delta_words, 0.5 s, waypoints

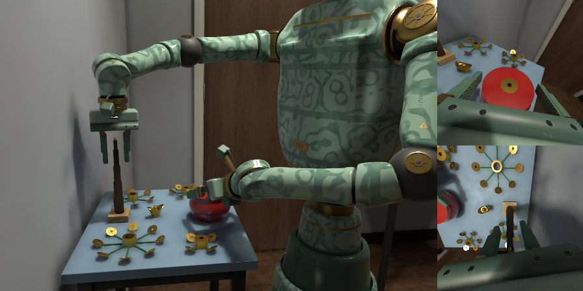R -254 216 761, 0 100 0, -92 0 -39, 40. L -15 310 785, -47 42 78, 86 1 51, 110. Base. Camera 383, 0 23 97, 100 -2 0

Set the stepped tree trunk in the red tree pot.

R right 0 close 40 L away 1 close 15 B500500500
